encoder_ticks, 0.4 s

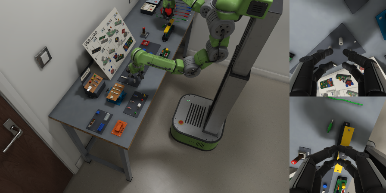R joints 13 -24 86 48 124 143 -82, 468 -286 986, 0 0 -100, -97 -22 0, 0, tips 18 -7 146, 18 6 146, -18 5 146, -18 -8 146. L joints 23 -10 39 84 153 131 -19, 498 281 927, 27 -26 -93, 70 71 0, 21, tips 18 19 147, 18 -19 147, -18 -18 146, -18 19 146. Torso joints 779. Base. Camera 75 1136 1997, 22 -54 -81, -93 -38 -1
2195,1779,3029,2592,3455,3677,1114,0,18,-7,146,18,6,146,-18,5,146,-18,-8,146,2312,1940,2492,3007,3792,3539,1837,21,18,19,147,18,-19,147,-18,-18,146,-18,19,146,779,0,0,2048

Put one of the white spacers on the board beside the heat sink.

2196,1778,3029,2592,3455,3676,1113,0,18,-4,145,18,3,145,-18,2,144,-18,-4,144,2310,1968,2436,2978,3843,3451,1873,22,18,19,146,18,-18,146,-18,-18,146,-18,19,146,779,0,0,2048
